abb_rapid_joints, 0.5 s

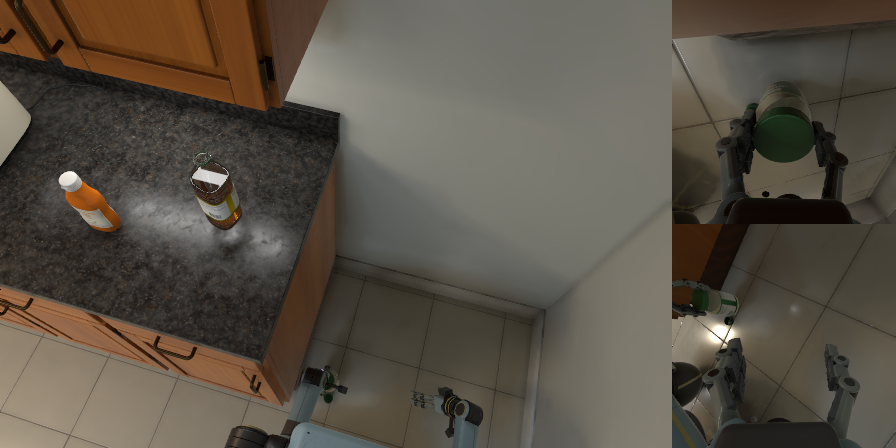R joints 19 9 94 42 -70 -34, 493 -184 232, 27 50 -82, 51 -80 -32, 94. L joints 20 -7 77 -2 -59 81, 460 172 115, 21 -8 -97, 97 -13 22, 69. Torso joints 21. Camera 122 27 2039, 45 13 -88, 28 -96 0
T_ROB_R: MoveAbsJ [18.8,9.5,93.5,41.6,-70.5,-33.9], vmax, fine, tool0;
T_ROB_R: g_MoveTo 93.7;
T_ROB_L: MoveAbsJ [19.8,-6.5,77.4,-1.6,-58.5,81.1], vmax, fine, tool0;
T_ROB_L: g_MoveTo 68.6;
Set_torso [20.7];

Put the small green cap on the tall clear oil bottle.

T_ROB_L: MoveAbsJ [33.0,-7.9,64.4,-3.9,-65.3,80.0], vmax, fine, tool0;
T_ROB_L: g_MoveTo 58.5;
